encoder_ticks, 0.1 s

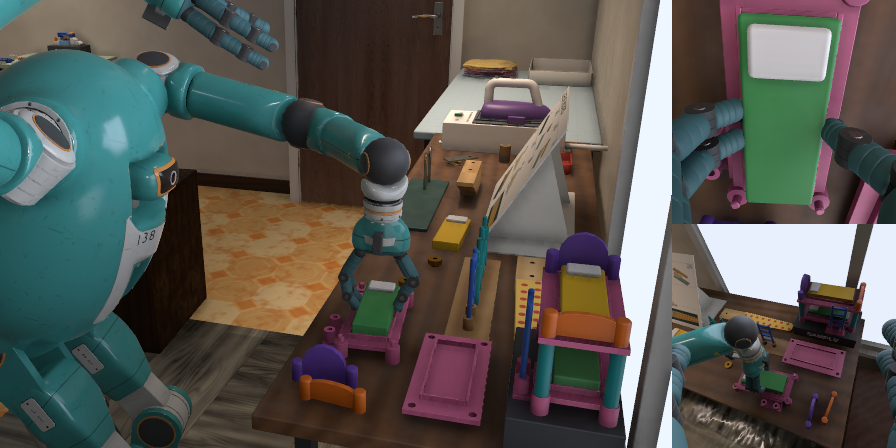R joints 65 114 19 130 -75 73 -36, 404 -237 484, 83 24 -50, 24 -97 -8, 126, tips 0 -75 146, 12 74 147, -12 74 147. L joints 103 14 -63 57 -104 95 58, 543 -84 52, -3 1 -100, 100 -8 -4, 50, tips 0 33 145, 12 -34 146, -12 -34 146. Torso joints 410. Base. Camera 611 -1115 599, -12 92 -37, 99 13 -1
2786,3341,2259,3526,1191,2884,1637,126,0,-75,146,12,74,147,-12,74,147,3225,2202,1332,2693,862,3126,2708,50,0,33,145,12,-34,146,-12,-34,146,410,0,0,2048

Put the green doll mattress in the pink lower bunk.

2786,3341,2258,3526,1192,2883,1637,126,0,-75,146,12,74,147,-12,74,147,3212,2217,1328,2731,850,3110,2726,35,0,8,138,12,-13,141,-12,-13,141,410,0,0,2048
